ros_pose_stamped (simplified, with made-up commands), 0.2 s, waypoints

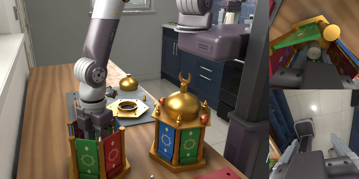R 329 -247 329, 0 0 -100, 0 -100 0, 94. L -92 594 74, 0 0 -100, 87 50 0, 38. Base. Camera -602 691 464, 85 -36 -39, -39 -92 0
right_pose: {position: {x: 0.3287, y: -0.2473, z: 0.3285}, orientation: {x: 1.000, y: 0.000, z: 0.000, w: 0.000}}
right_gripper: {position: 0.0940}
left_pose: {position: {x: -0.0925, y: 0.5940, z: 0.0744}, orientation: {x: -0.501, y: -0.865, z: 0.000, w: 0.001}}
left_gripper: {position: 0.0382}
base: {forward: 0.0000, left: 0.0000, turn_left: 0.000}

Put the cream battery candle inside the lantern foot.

right_pose: {position: {x: 0.3289, y: -0.2475, z: 0.3284}, orientation: {x: 1.000, y: 0.000, z: 0.000, w: 0.000}}
left_pose: {position: {x: -0.0923, y: 0.5937, z: 0.0743}, orientation: {x: -0.501, y: -0.865, z: 0.000, w: 0.000}}
left_gripper: {position: 0.0482}
base: {forward: 0.0000, left: -0.0001, turn_left: 0.000}
